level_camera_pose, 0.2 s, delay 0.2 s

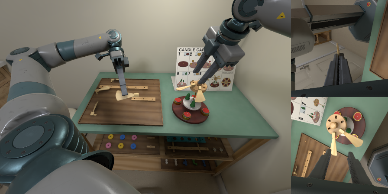R 220 265 410, -7 95 32, 19 32 -93, 45. L -91 339 387, 22 60 -77, -12 80 59, 2. Base. Head 40 43. Camera 569, 0 68 73, 100 0 0
R555566353493595532519532407045 L477585347522560423488580559002 B500500500 E500500

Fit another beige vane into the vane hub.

R548561334490584554515554417045 L504579343531536412492593535000
